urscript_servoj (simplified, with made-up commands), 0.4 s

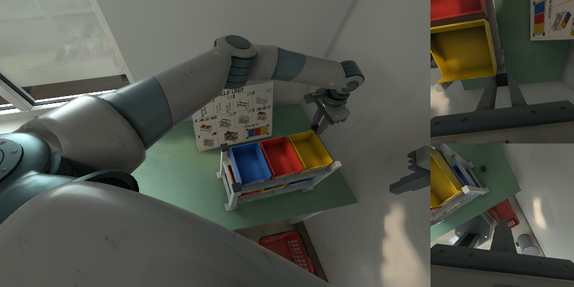R joints 83 65 -92 119 -97 84 -126, 505 -362 348, 0 1 -100, 0 -100 -1, 0. L joints 80 -4 -98 58 -97 69 14, 698 -137 269, 10 -12 -99, 77 64 0, 27. Torso joints 940. Base. Head 27 58. Camera 119 28 870, 47 24 -85, 45 -89 0
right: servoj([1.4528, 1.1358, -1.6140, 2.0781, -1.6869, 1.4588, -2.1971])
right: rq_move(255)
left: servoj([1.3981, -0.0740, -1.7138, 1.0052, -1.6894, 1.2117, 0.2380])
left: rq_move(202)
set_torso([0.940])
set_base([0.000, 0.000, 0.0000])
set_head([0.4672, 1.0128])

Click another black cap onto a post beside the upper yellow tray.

left: servoj([1.4147, -0.0709, -1.7062, 1.0160, -1.6803, 1.2260, 0.2421])
left: rq_move(222)
set_base([0.000, 0.000, 0.0001])
